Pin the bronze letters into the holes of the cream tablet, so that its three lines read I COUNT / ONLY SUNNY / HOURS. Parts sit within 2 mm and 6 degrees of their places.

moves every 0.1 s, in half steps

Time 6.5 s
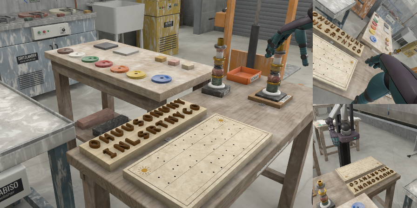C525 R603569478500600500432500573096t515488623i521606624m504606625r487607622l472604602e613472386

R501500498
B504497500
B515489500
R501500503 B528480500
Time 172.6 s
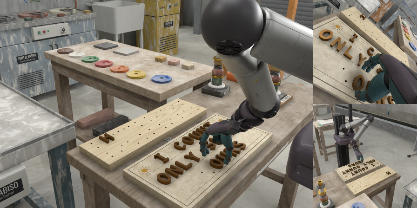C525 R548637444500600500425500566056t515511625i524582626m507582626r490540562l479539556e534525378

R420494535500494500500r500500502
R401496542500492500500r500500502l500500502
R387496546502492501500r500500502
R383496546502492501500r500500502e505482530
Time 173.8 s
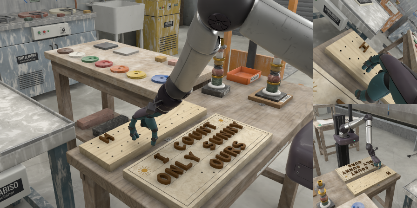C525 R491636468501600500416501554055t515512625i524582626m507582626r490540566l479539559e535520398

R383496549501492503500
R386496548502492501500e484552551
R395498544500492500500e480566533
R411500536500492500500
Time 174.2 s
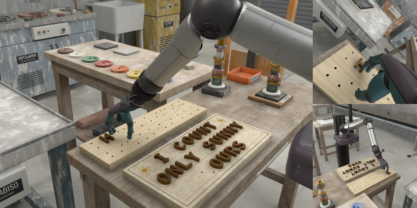C525 R471636476500600500414500550055t515512625i524582626m507582626r490540566l479539559e532528407

R434506526
R456510520
R476508510
hold
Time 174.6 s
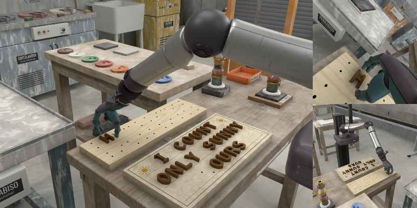C525 R461637480501600500412501548055t515512625i524582626m507582626r490540566l479539559e530537410

hold
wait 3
R504498500
hold
hold
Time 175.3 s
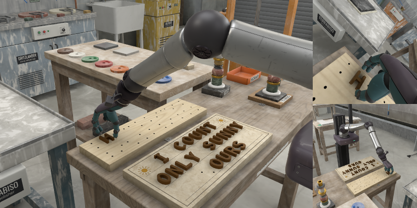C525 R461638480500600500412500548055t515512625i524582626m507582626r490540566l479539559e530537410

hold
R504508502
R504518502
R504524502
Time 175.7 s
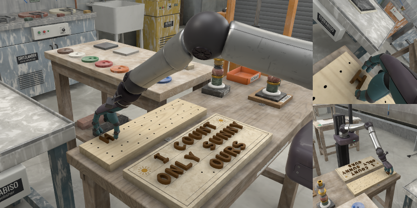C525 R461640480500600500412500548055t515512625i524582626m507582626r490540566l479539559e530538410

R504520502t500505500i500495500m499495500
R504512502
R504506500i500495500m500494500
R503502499t500504500m500494500
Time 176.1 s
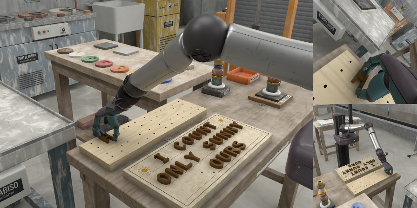C525 R461642481500600500412500548046t515516625i524578626m506576626r490540566l479539559e530540411

Rt500499500i500499500m500494500
Rm500494500
Rt501503499i500497499m500499499
Rt501510499i500495499m500498499r500500499l500500499
R505500498t501514498i500494499m500497499r500500497l501500497
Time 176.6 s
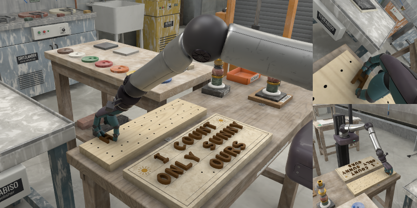C525 R461642481500600500412500548044t515516624i524576625m506573625r490540566l479539559e530540411

R504486500t501514498m500496499
R504472500i499493499m500495498r500500497l501501497
R505460498m500494498r500500497l501501497
R513460493
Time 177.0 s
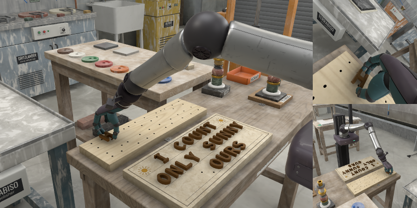C525 R461639480500600500412500548042t515518624i524576625m507573625r491540562l479540555e530537411

R532470483r500500497l500500498e507462483
R557482469e512446482
R586490453r500501497l500500498e522426480
R608494442e527420478
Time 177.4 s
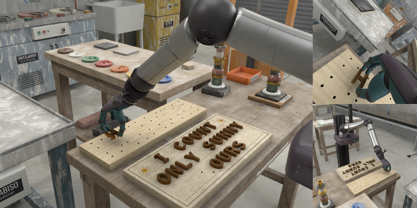C525 R469635476500600500412500548042t515518624i524576625m507573625r491540559l479540553e533528408

R622496436e526428464
R629498432r499501499l500501499e519446447
R630500431
R629500432
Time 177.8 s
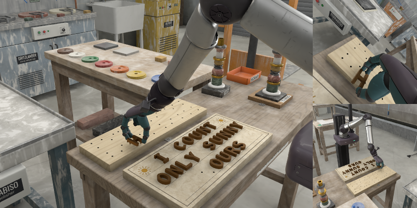C525 R490635465500600500413500549042t515518624i524576625m507573625r490541557l479541552e536517400

R626498433r500501499l500501499
R626498433
R626498433
R628500434
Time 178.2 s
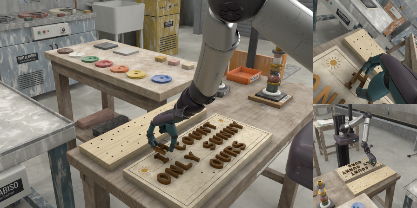C525 R511635453500600500413500548042t515518624i524576625m507573625r490542556l478542551e538515388

R628500434
R625500435
R615500441e498510470
R600502449e495514479
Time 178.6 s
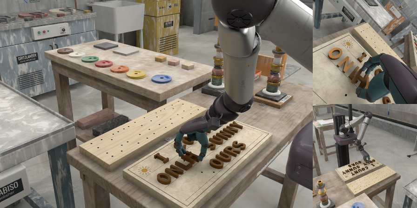C525 R532635442500600500413500548042t515518624i524576625m507573625r490542556l478542551e538516380

R574506462e492520489
R551512473e489524494
R528510485e492518498
Re496510500
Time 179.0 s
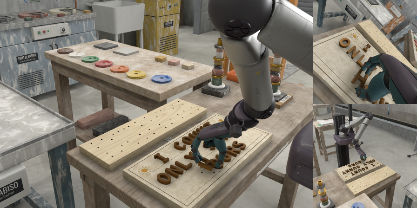C525 R542636437500600500412500548042t515518624i524576625m507573625r490542556l478542551e536519378

hold
hold
hold
R503500499500502500500
R503504499500506500500
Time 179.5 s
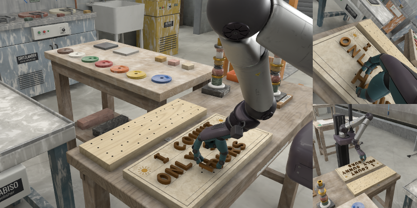C525 R543637436500600500413500549042t515518624i524576625m507573625r490542556l478542551e536520379

R504508497500508500500
R503510499
R503512499
R504512502
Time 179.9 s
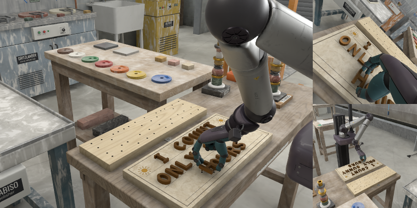C525 R543639436500600500414500552042t515518624i524576625m507573625r490542556l478542551e535521378

R504514500
R502514501
R503514499
R503512499
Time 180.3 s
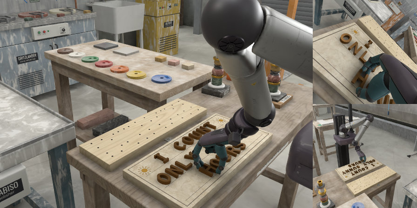C525 R543642436500600500414500552042t515518624i524576625m507573625r490542556l478542551e534525378

hold
hold
R502498501
hold
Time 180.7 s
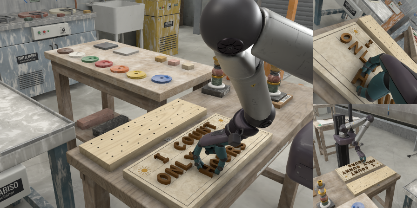C525 R543642436500600500414500552036t515521624i523572625m507571624r490542556l479542551e534526378

Rt500509498i500495499m499494499r500501500
Rt499509499
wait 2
Rt500507499i500499500m500496499
R501498498t500502500i501500500m500499500
Rt500499500i500502500m500501500
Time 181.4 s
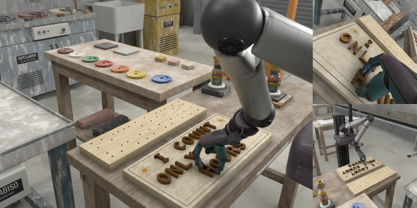C525 R543642437500600500415500552039t516518625i522571625m506573626r490543556l479542551e534525378

R501496498t499498499i500504500m500503499
R501482498t499494499i501509500m500508499r500499501l500499501
R503466499t499494500i502511501m500509500r500500503
R506446506i502509500m500506500r500499504l500499504
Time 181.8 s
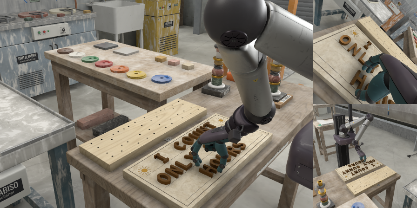C525 R543638436500600500414500552054t515512624i523581625m506581625r490543558l478541552e535523378

R512436516t500496500i501506500m500505500r500497505l500499504
R519444533500502500500t500486500i500515500m500515500r500498506l501499506
R526458550500504500500t500479499i499520500m500523500
R535466571500506500500t500481499m500519500r500501503l500499504
